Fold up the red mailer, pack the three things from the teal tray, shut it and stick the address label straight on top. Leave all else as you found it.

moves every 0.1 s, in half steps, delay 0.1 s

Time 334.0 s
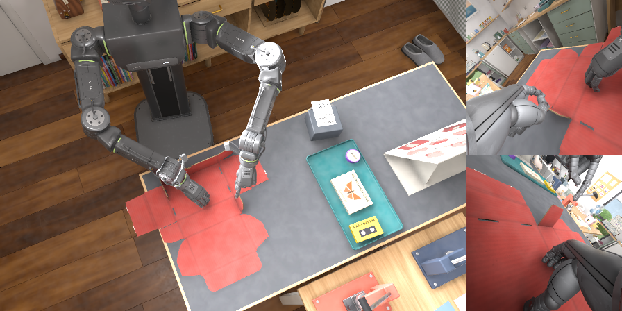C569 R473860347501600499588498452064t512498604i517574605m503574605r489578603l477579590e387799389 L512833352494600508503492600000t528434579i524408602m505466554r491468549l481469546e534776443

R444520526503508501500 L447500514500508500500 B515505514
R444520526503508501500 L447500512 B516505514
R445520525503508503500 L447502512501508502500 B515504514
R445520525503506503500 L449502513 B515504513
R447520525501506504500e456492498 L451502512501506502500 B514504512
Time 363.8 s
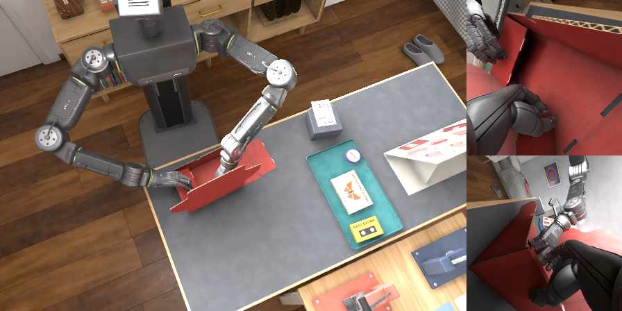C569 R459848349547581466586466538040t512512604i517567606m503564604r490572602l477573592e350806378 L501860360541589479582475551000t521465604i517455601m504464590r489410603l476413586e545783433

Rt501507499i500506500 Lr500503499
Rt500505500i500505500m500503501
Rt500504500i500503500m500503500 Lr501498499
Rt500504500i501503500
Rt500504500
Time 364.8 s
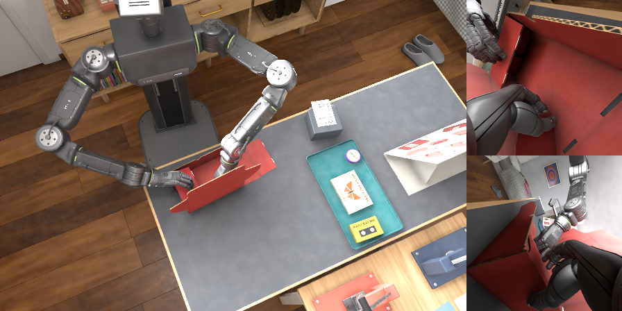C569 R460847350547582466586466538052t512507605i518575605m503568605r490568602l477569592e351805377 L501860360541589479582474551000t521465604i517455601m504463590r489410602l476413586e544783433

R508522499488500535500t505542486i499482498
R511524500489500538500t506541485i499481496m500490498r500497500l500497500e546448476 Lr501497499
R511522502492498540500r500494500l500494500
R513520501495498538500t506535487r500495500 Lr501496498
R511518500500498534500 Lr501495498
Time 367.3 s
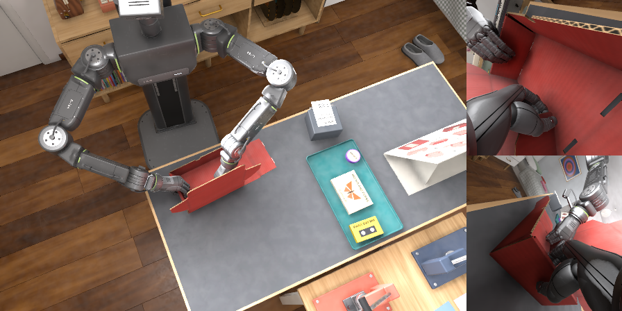C569 R456853347530591472590483539014t508528602i517554604m503555605r489555602l477556592e356801374 L501860360541589479582474551000t521465604i517455601m504463590r489406601l476413586e544783433

R504510500501500502500 Lr500512502
R507512502493500520500t509530485i500487495m500488495l500497499e525470486 Lr501508502
R510514503487500533500e539448479 Lr500497500
R510516503485500538500e549444477 Lr500493499
R509516501484500536500e546448480 Lr500488497
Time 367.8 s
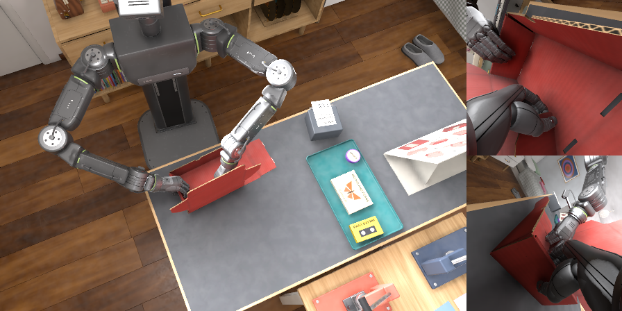C569 R456853347527592471591486540014t508528602i517554604m503555605r489555602l477554591e357799374 L501860360541589479582474551000t521465604i517455601m504463590r490419604l476413586e544783433

R506518500487500533500t508532484i500489497m501490497l500501500e544462485 Lr500485495e500504500
R504518500492500524500 Lr500485494
R502518499497502514500 Lr500494498
Lr500504502
Lr500509504
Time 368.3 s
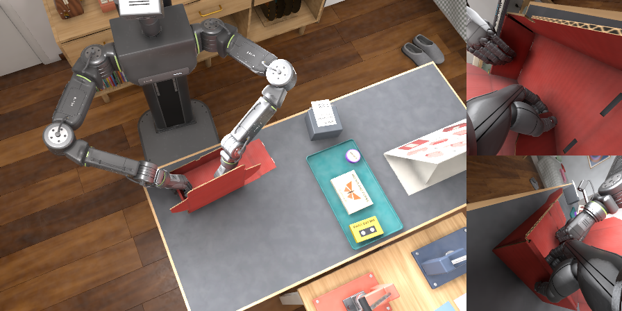C569 R457853347509592463591507540015t510526603i517553603m503554604r489552601l477554591e364791371 L501860360541589479582474551000t521465604i517455601m504463590r489400598l476413586e544783432

hold
hold
R499518498t507531485i500491497m501492498l500499500 Lr500504501
R499518498503500501500t506525490i500495499m501494499r501499500 Lr501506501
Rt505521492i500497499m501495499 Lr501507501
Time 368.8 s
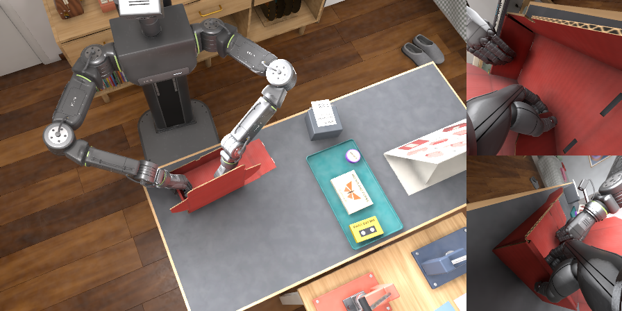C569 R457853347509592462591507540015t510526603i517553603m503554604r489552601l477554591e364791371 L501860360541589479582474551000t521465604i517455601m504463590r489409602l476413586e544783432

Rt504518494i500499500m500496499l500501500 Lr502505501
Rt504516495i500500501r500500501 Lr501501501
R499516498t504514496i500500501m500497500 Lr501497500
Rt504513497r500499500
Rt504512497 Lr499494499
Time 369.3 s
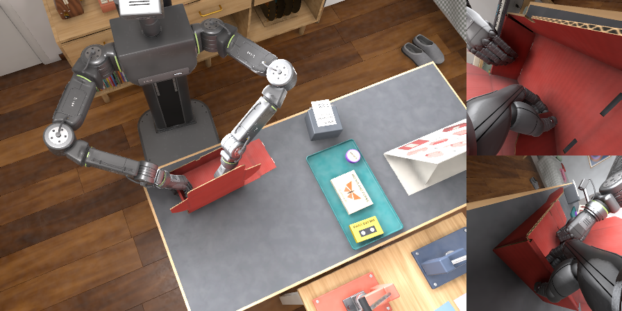C569 R457853347509592463591507540018t510525603i517556604m503555604r490553602l477554591e364792371 L501860360541589479582475551000t521465604i517454601m504463590r490414603l476413586e544783433

Rt503511497 Lr499491497
Ri500499499 Lr498487496
R500508500502500499500t504520493i500494498m500494498r500498499 Lr499490496
R501502502t506531486i500487496m501490497r500496499l500499500 Lr500501500
R503500501503500497500t506534483i500486496m501489496 Lr501507502
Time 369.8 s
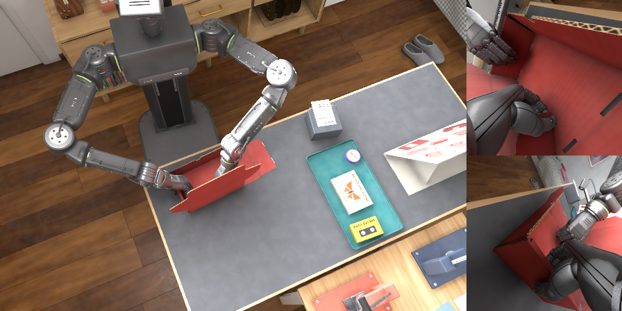C569 R457854347510592463591507540017t510525604i517555604m503555605r490553602l477554591e364792371 L501860360541589479582474551000t521465604i517454601m504463590r488401599l476413586e544783433

Rt506535482i500486495m501488496
Rt506536482r500496499l500499500
hold
R501500502502500495500r500495499
R501500502507500484500t506535481l500499500
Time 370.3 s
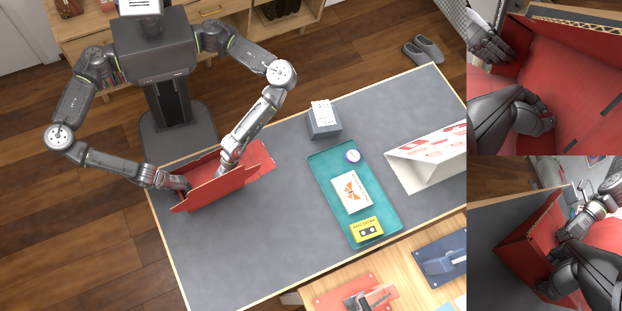C569 R457853347511593464591505540015t511526604i518553604m504554605r489552602l477553591e363792371 L501860360541589479582474551000t521465604i517454601m504463590r489408601l476413586e544782433

R498500501511500474500
R498500501516502468500r501494498
R497498499516502468500t506534482i499489496
R497498499516502468500l500499500
R499498498511500474500t507531483i500492497r501493497 Lr500503501
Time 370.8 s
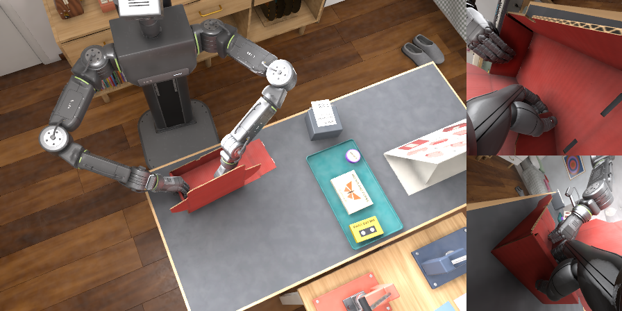C569 R456853347527592471591486540007t510529603i517548602m504550604r490551602l477553591e358798373 L501860360541589479582474551000t521465604i517455601m504463590r489408601l476413586e544782433

R503498501506500483500i500497499m500495498r500495498l500497500 Lr500504502
R505500502499500498500t506529484r500494498l500496499 Lr501505503
R508502503491500516500e519468488 Lr501505503
R510502505486500529500l500495499 Lr501505502
R512504504484500536500 Lr501505501
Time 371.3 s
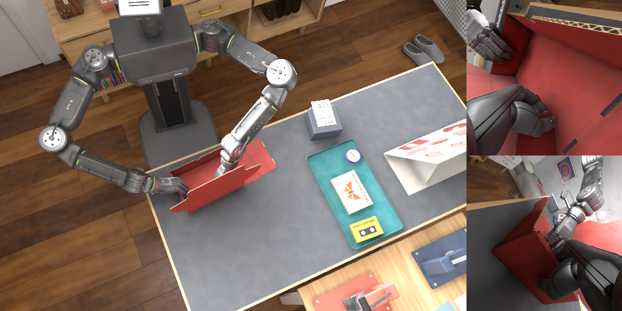C569 R456853347529591472590483540004t510531602i517547602m504549604r490551602l478554592e355802375 L501860360540589478582475551000t521465604i517455601m504463590r489410603l476413586e545783433

R512504504484502536500m500495497r501495498
R510506505486502531500r501496498l500499500 Lr500500499
R510506503490502523500 Lr500499498
Rr500496498l499502500e525480493 Lr501497497
Lr501498498
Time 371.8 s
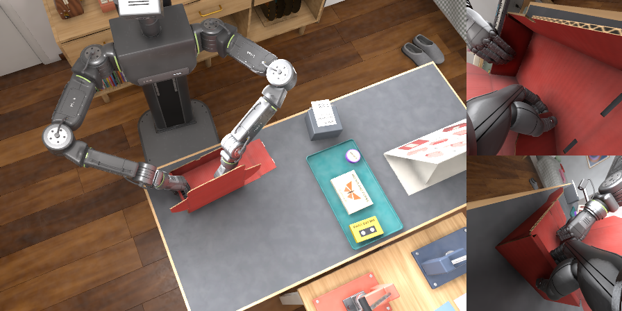C569 R456854347509592463591507540004t511531602i517547602m504548603r490549601l478551591e363792371 L501860360541589479582474551000t521465604i517455601m504463590r489410602l476413586e544782433

Lr500500501
Rl500499500
hold
R505504502500500500500t505526487i500498500m499497499l500499500
R503508503495500493500t504520491i500501501m499499500r500497499l500501500 Lr500503501
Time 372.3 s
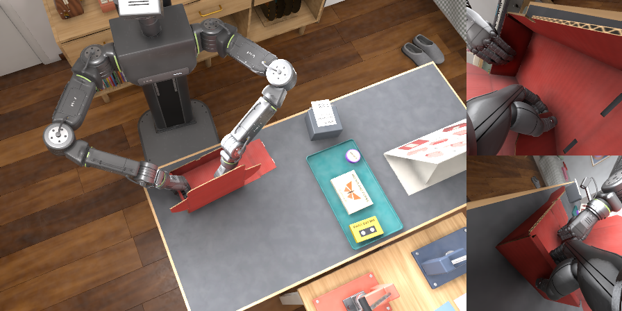C569 R456854347508592462591509540004t511531602i517547602m504548603r490549601l477552591e364790371 L501860360541589479582474551000t521465604i517455601m504463590r490409602l476413586e544782433

R503514501491498487500t503516494i500503502m500500501r500498500 Lr499504501
R501518502486498480500t502513496i500504501m500500501 Lr499505502
R501520502484500476500t502511497i500504501m500500501
R501522502486500475500t502508498i500502500r501498499 Lr500501501
R499520503491500476500i500501500m500500499
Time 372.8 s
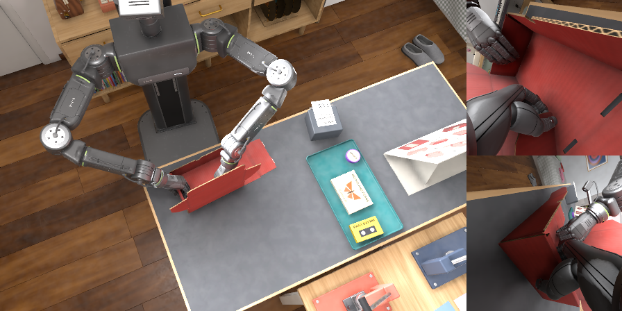C569 R456856346518588455592502540008t510530603i517552604m503550604r490549601l477553591e360792372 L501860360541589479582474551000t521465604i517455601m504463590r489412603l476413586e544782433

R499522503494500479500t502507498i500501500
R499520503496500484500t504512497i500498500m500497500r499501501
R501520502t504511497i500498500
R501518502499500496500
R501520502r500499500
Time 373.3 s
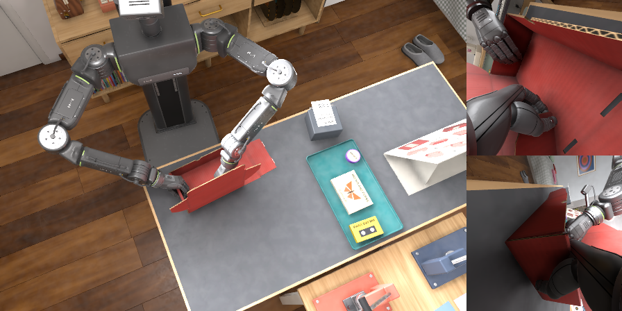C569 R456858346527583452591493540008t509529603i517551604m503548605r489551602l477553591e356797374 L501860360541589479582475551000t521465604i517454601m504463590r489412603l476413586e544782433

Rt504511497
Ri500501500
hold
R500516500r500499500
hold
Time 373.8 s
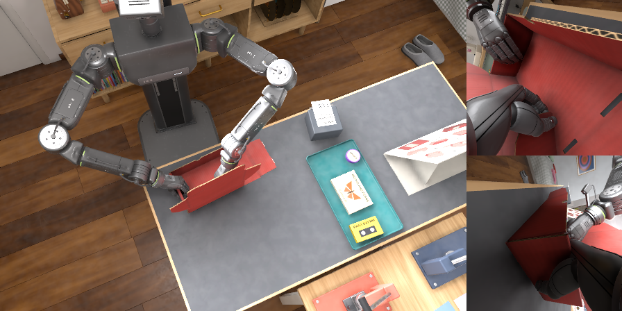C569 R456858347526584452592494540008t509528604i517551604m503548605r489550602l477553591e357797374 L501860360541589479582475551000t521465604i517454601m504463590r489412603l476413586e544782433

Rm500499499
hold
R500512500t506520492i500495498m500497498r500497499 Lt499484493i500504498m499504496r500499499
R500504500t508531484i500488496m501493497r501496499l500499500 Lt500501500i500501500m500501500r500501500l500499500
R500502500t508535480i500487495m501492496r501495498 Li500499500m500499500r500500501
Rt508535480m501491496 Lt500501500i500498500m500498501r500500501l500499499
R501502502l500499500 Lt500501500i500498500m501497501r500499500l500498499
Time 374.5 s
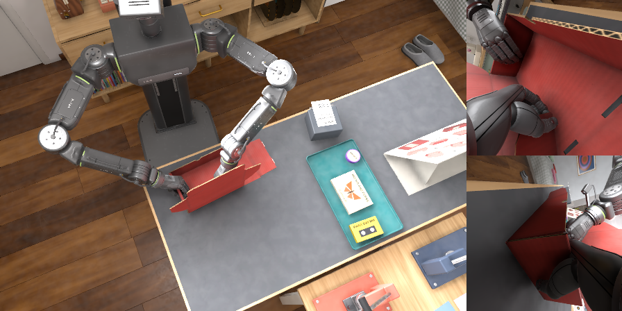C569 R456858346526584452592494540004t509530603i517546602m504548604r490549602l477552591e357797374 L501860360541589479582475551000t521468604i517454601m504464590r489413603l477413586e544782432

Lt500503500i500497501m501497502
Rm500490495 L503502503t496512501i500489503m502488508r501497498l500499500
Rl500499500 L500480506t493514500i500484503m501489508r501496498
L499454513t491514500i500480504m500487510r502496498
L496428517t492509499i500481503m499490506r501499500l500501501
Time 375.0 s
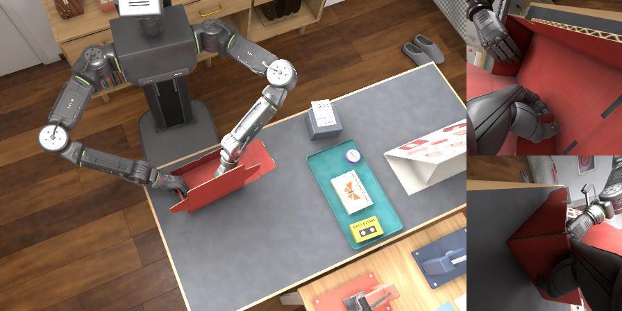C569 R456858346526584452592494539004t510530603i518546602m504548604r490549602l477552591e356797374 L501859361540589479582475551014t518477605i518448602m506453597r489411602l476412585e545782433

L496408523i500495501m498492505r500503500l500502501
Rl501499500 L501394530t500493499i500505500m498496502r500509500l500506503
R498504501497504499500 L504402539500492504500t503477495i500515498m499502500r500513500l500509505
R496504500497512499500 L507428551499478515500t505465488i499520495m500508497r500516500l500512504e523472555
R490504495497520499500 L510454558499468524500t505467485i499519494m500509497r500517500l500514502
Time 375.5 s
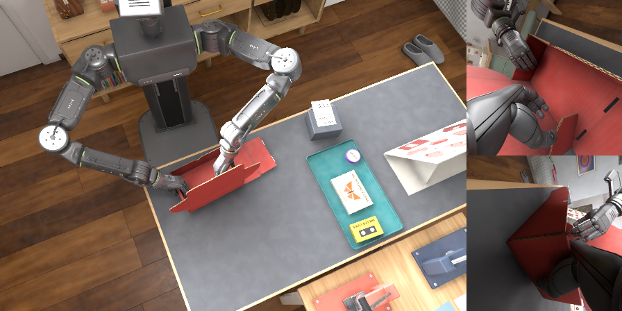C569 R456858346527584452592494540003t510531603i518546602m504548605r490550602l478552592e356797374 L501842365540589479582475552024t512477603i518439605m504443604r490418602l477419589e548774440

R486504492499526496500 L513470561499462530500t499515505i500496502m500495502r499515500l500515501
R484504491499530496500 L517476560500462532500r500512500
R486504491499532496500 L522480556501462532500l500506500
R485504489497532499500 L528480551501462532500
R485502489497528499500 L535480551503462531500t500503500
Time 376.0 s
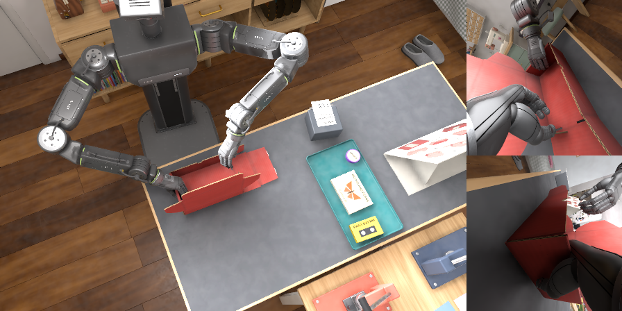C569 R454858345518584448597494524003t510531603i518546602m504548605r490550602l478552592e353803376 L503834377526595486570491571022t513477604i517442605m504442605r490440602l477438592e555775455

R485502489497524499500 L537480550504460533500
R487502490497520497500 L537484550504460533500
R490502491497516497500 L531490548504456533500
L522500547504450533500
R497504497497500499500 L514508548506446532500
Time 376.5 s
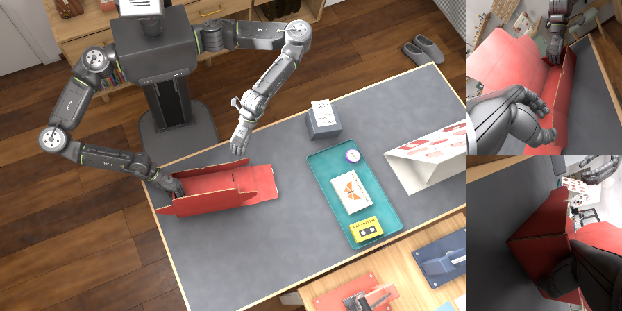C569 R451858343510584446599494508003t510531603i518546602m504548605r490550602l478552592e352807377 L510831387507600493548503588026t513480604i517442605m504441605r490441602l477439592e559780473

R497504499497486499500 L510512548506442532500
R497506499497482499500 L507512547505442530500
R497510497 L505514547505442530500
R497512499t507533481m500489494l499499500 L504512539506452526500
R497512499
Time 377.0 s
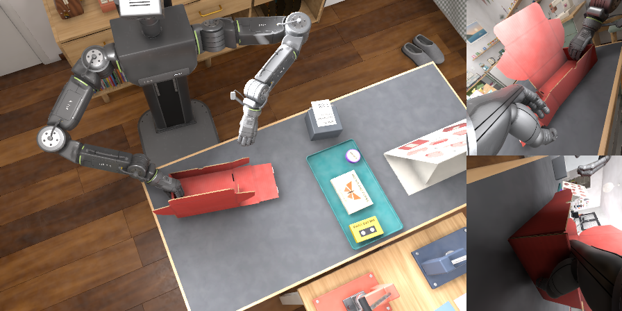C569 R451858343513583446599494514003t510531603i518547603m504548604r490549602l478551591e352805377 L512833397486599495508506599026t513480604i517442605m504441605r490441602l477439592e559787487

L500504511501486508500
L499502503
Ri499490496l500499500
hold
L499504498501502497500t500503500i500497500m500497500r500497500l500498500
L502528484503504492500t500508500i500491500m500492500r500492500l500493500
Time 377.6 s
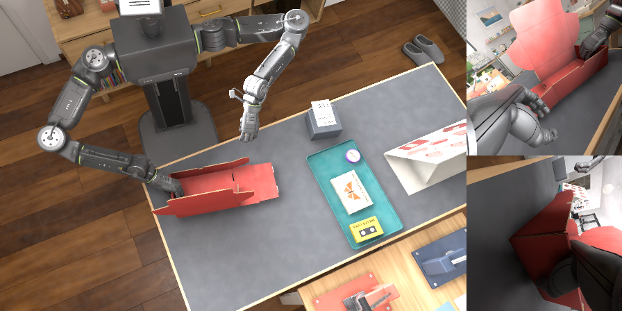C569 R451858343513584447599494515003t510531603i517547603m504548604r490549602l477550592e352805377 L512834400479598493494506600026t513480604i517442605m504441605r490441602l477439592e559789491

Ri500489495l500498500 L506554472504508488500t500513500i500486500m500487500r500488500l500487500
L509560462504508488500t500511500r500489500e506488444
L508550460503506490500e505486447
L509532462t500503500
L509520462
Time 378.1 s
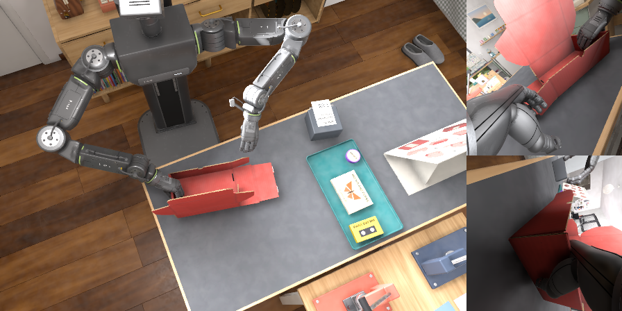C569 R451858343513584447599494515003t510531603i518547603m504548604r490549602l477549592e352805377 L514843395485599497499503600052t512493604i517428606m504428605r490428602l477426592e560787483

L516510453499500503500
L523504444498500507500
Rt506533481l502499499 L520502434497500510500
L510500432498500511500m500499500
L495502431500498511500
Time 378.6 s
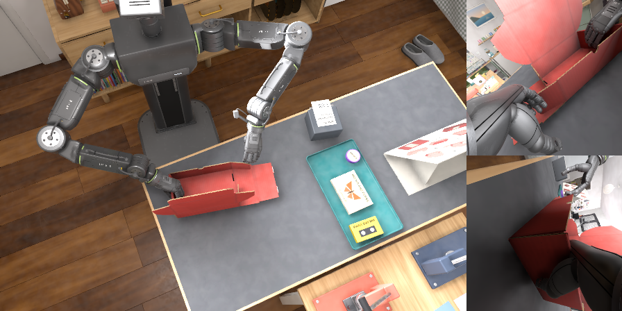C569 R451858343513584447599494515003t510531603i518547603m504548604r490549602l477549592e352805377 L517845385483599497499503600053t512494604i517427605m504428605r490427602l477426592e560785474

L481502434500496511500m499498500e489488432
Rl499500500e498504501 L465504443498492507500e489490432
L453502452497488503500e486492437
L446504465498486501500
L442504473498484501500m501501500
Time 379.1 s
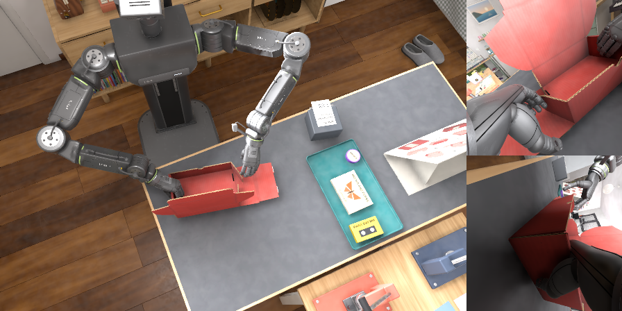C569 R451858343513584447599494515003t510531603i518547603m504548604r490549602l478549591e352805377 L513846372477597496496503600054t512494604i517428606m503427605r490427602l477426592e557783461

Rl501499500 L442506477503486501500i501498500
L446506478507488502500
L459504484509494501500
hold
R497512499
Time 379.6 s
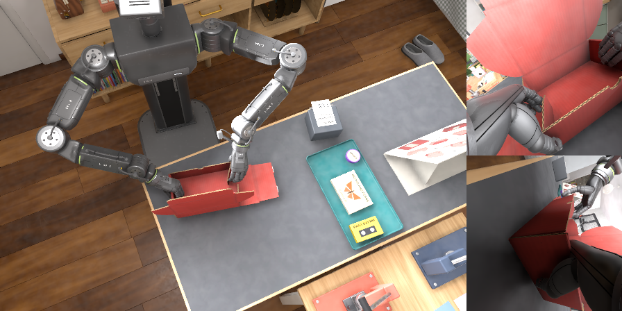C569 R451858343513584447599493515003t510531603i518547603m504548604r490549602l478549592e352804377 L502847367477597496486500599054t512494604i518427605m504428605r490427602l477426592e554784449

hold
Li500500499
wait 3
L501500502
Lt501499500i501501501
hold
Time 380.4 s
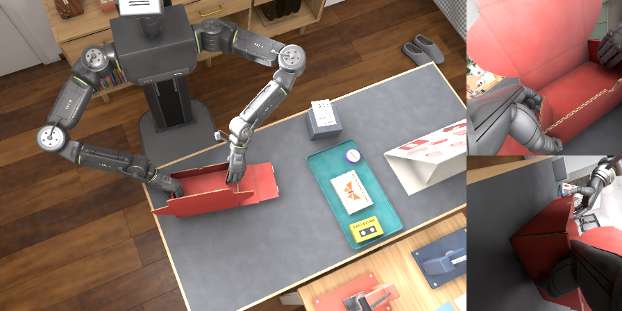C569 R451858343514583447599493515003t510531603i518547603m504548604r490549602l478549592e352804377 L501847367477597497486499599055t512494604i518427605m504428605r490427602l477426592e553783448

L500500500
Li500501500
hold
Lt499500500
L498500501i500506500m500506500r500505500l500505500
L494500500i500511500m500511500r500511500l500511500
L488500502i500512500m500512500r500512500l500511500
L484502502i500512500r500511500l500510500
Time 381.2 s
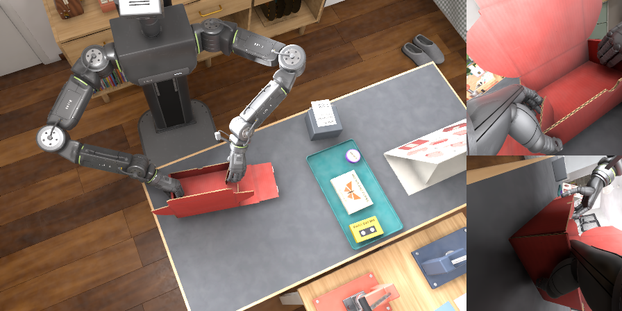C569 R451858343514583447599493515003t510531603i518547603m504548604r490549602l478549592e352804377 L501847367477597497486499599049t513494604i518432605m504433606r490432602l477431592e554783448

L482502503i500505500m500506500r500505500l500504500
L480502503t501494500m500501499r500504500l500504500
L481502505t501482498i499506498m500503498
L482502505t502472495i499511497m500505498r500502500
L485500506
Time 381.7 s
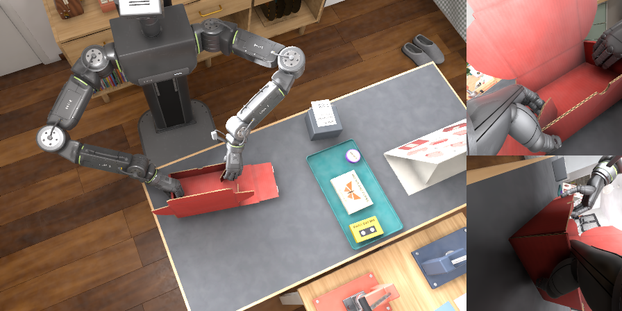C569 R451858343514583447599493515003t510531603i518547603m504548604r490549602l478549592e352804377 L498848368477597497486499599034t513489604i518441605m504442604r490443602l477441592e553784447

L486500503i500508497e495494491
L490500502t504486497i500506498
L493500503t504483495i500511497m500507499r500502500l500502500
Rt508534480i499490496m500491496l499499500 L493498505t503486495i500510498m500509499r500507500l500507500
L493500505t502490497i500506499r500510500l500511500
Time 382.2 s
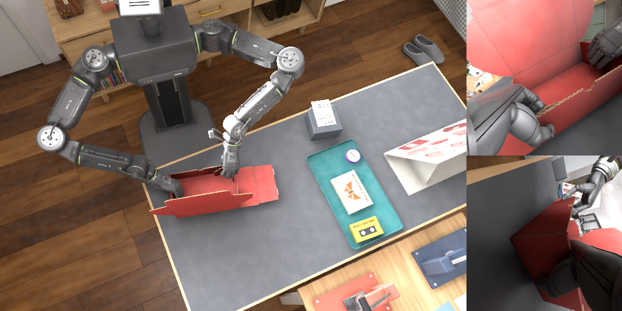C569 R451858343513584447599493514003t510531603i518547603m504547604r490548601l478549591e352805377 L495848369477597498486499599009t512472602i517453602m504448603r490444602l477442592e552783446

Lt502496500i500503501m500504501r500510500l500510500
L495500504t502500501i500502501m500501501
Lt502502501i500501501m500500501
Lt502500500i500503500m500502500r500504500l500504500
R497512499 Lt501501500i500502500r500504500
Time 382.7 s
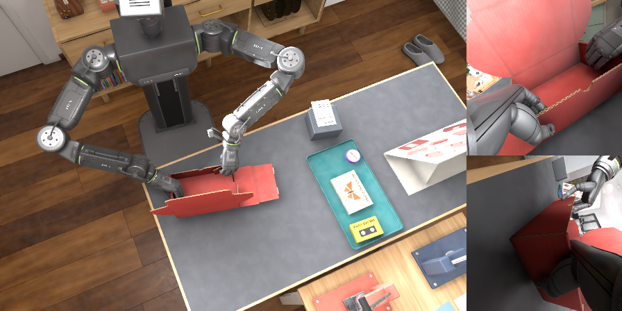C569 R451858343513584447599493515003t511531603i518547603m503548604r490548602l477548592e352805377 L495848370477597497486499599006t513473603i517453605m504455604r490456602l477454592e552783446

Lt500501501m500502500
Lt500502501
Lm500500501
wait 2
Rt506533480i499489495m501490495 Li501490500m500490500r499487499l500489500
Lt500503500i501487500r500479500l499483500
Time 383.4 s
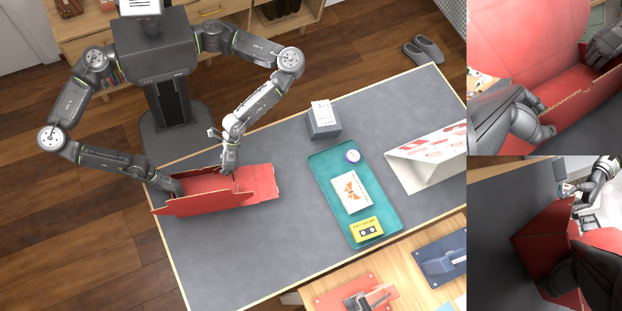C569 R451858343514583447599493515003t511531603i518547603m503548604r490548602l477548592e352805377 L495848370477597497486499599008t513475604i517454605m504456605r490459603l477457592e552783446

Li501486500m500490500r501488500l500487500
Li500491499r501494500l500493499
R500500500500500500500 Li500496500l501498499
hold
Li500502500
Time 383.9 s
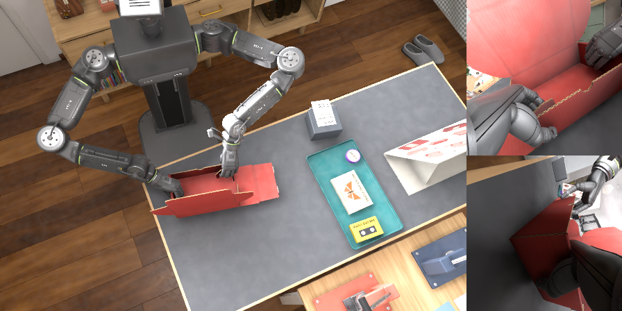C569 R451858343514584447599493515003t510531603i518547603m503548604r490548602l477548592e352804377 L495848370477597497486499599025t513478604i518438605m504444605r490443602l477442592e552783446

Li500503500
Li499504500
Li499504500
Rt506532482i499490495 Li500505500
R496506501497500497500t506530484i499491496m501491496r500497499
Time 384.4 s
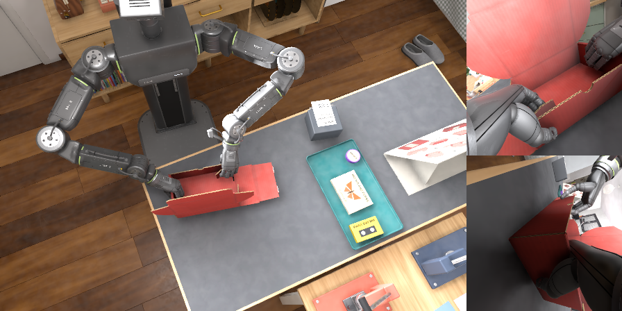C569 R451858343513584447599494515003t510531603i518547603m503548604r490549602l478549592e352804376 L495848370477597497486499599024t513478604i517440605m504444605r490443602l477441591e552783446

R494512500495500498500t505529485i499492497 L497498503i500504500
R494512500495500498500t505528486
Rt505527487i500492497
Rt505526487m500491496 L499500503i500502500
Ri500492497
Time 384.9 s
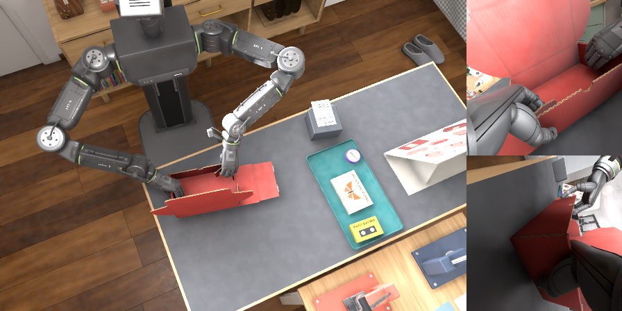C569 R451858343514583446599493515004t510531603i517548603m504548605r490549602l477549592e351805377 L495848370477597497486499599022t513478604i517444605m504444605r490443602l477441591e552783446

Rt504525488
Ri499493497
Li500501500
R496512500
Li501500500
L496498501
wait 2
R496512500 Li499500499
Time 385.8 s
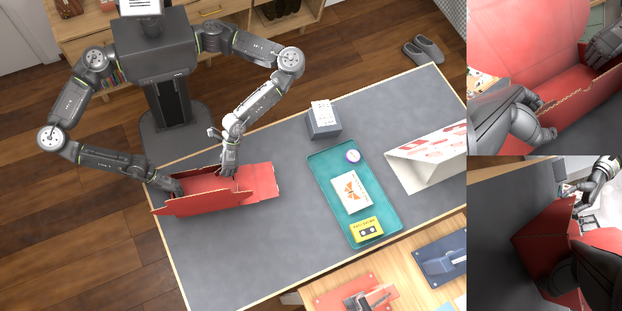C569 R451858343514583446599493515004t510531603i517548603m504548605r490549602l477549592e351805377 L494848370477597497486499599022t513478604i518444606m504444605r490443602l477441591e553783446

hold
hold
hold
L500500500
Rt506531483i500489495m500489494r500496498 Lt500505500i500494500m500494500r500495500l500494500
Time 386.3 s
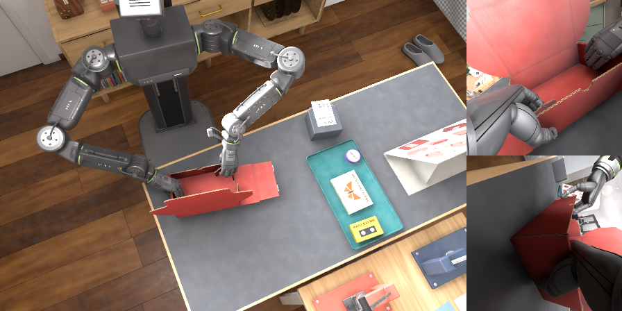C569 R451858343514583446599493516004t510531603i517548603m504548605r490549602l477549592e351805377 L494848370477597497486499599022t513478604i517443605m504444605r490443602l477441591e552783446

Rt506532482i500488495r500495498 L501500497t500511500i500487500m500489500r500489500l500490500
Rt506534481i500487495m501487494l500498499 L505500496t500515500i500480499m500484500r500488500l500485500
Rm501487494 L509498495t500516500i500477498m500484500r500486500l500487499
L513498495i500486499r500489500
L518498495i500498501
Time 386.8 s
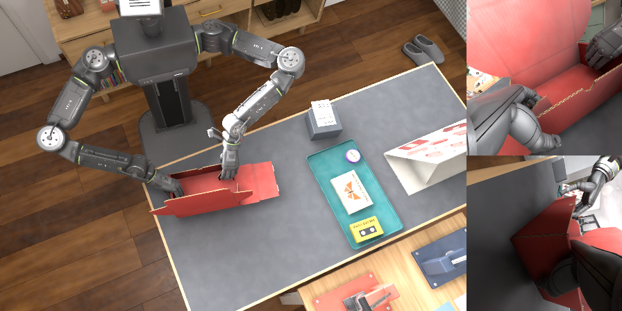C569 R451858343514583447599493516003t510532603i517548603m505548605r489549602l477548591e351805377 L495848370477597497486499599055t513493604i517423604m504428605r490429602l477426591e553783446

L522498496i500505502
L527498498
L532496499
L536496499
L540492499
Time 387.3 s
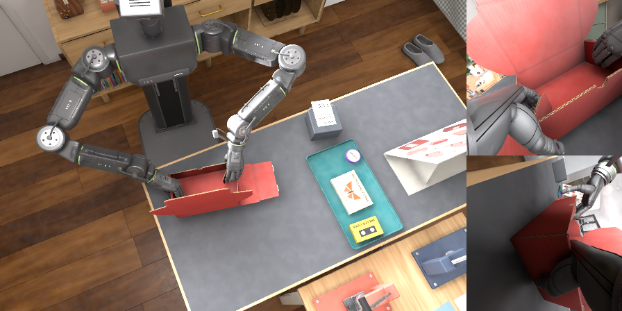C569 R451858343514583447599493516003t509532603i517547603m502548605r489549602l477548591e351805377 L500847369477597497486499599064t513499604i517422606m504423605r490422602l477423591e554783449

L540478499
L553468503501500508500
L585466508505502524500
L616474513508504542500
L639478515508506553500
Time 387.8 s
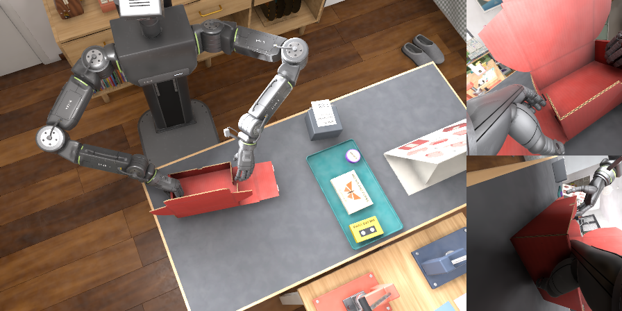C569 R451858343514583447599493516003t509532603i517547603m502548605r489549602l477548591e351805377 L510843369473596499487497599064t513499604i517422606m504423605r490422602l477423591e556782456

L644484517506506554500
L640494519502506544500
L635510523501504532500e505532513
Ri500487494m503486493l500499500 L630528525e500528500
L612534523e500520489
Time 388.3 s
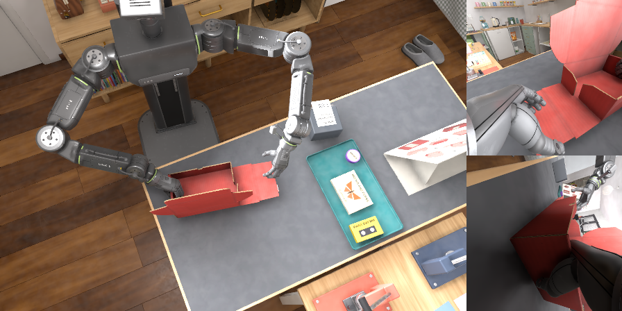C569 R451858343514583447599493516003t509532604i517547603m502548605r489549602l477548591e351805377 L538841373443582505493489599064t513499604i517422606m504423605r490422602l477423591e559790467

L571528518
L533514509500500500500
hold
hold
hold
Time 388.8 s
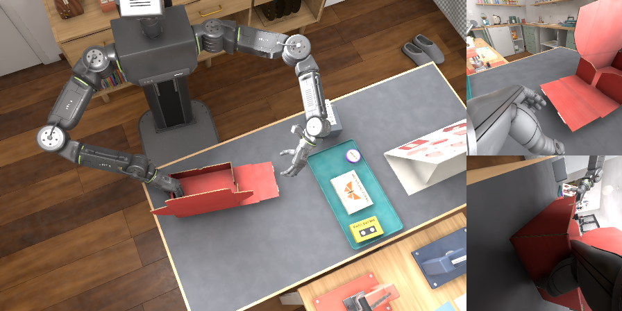C569 R451858343514583446599493515003t510531604i519547603m505548605r489548602l477548591e351805377 L553846376440580505494489599064t513499604i517422606m504423605r490422602l477423591e559792466

hold
Lt508495501i501495499m500498500
Lt534476497i502483495m500488500r499494499l500499500
Lt547454484i503471488m500468495r498479496l497492497
Lt537438469i504467481m500461488r497471491l493482490
Rm500487493l501499500 Lt503435461i503477484m500467484r496466483l491478484
